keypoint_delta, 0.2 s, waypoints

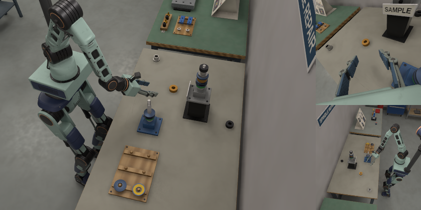R -40 1080 1005, 64 63 45, 54 5 -84, 72. Base. Camera 2061, 0 77 64, 100 0 0

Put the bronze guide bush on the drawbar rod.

R569544562510493499507490496 B500500500
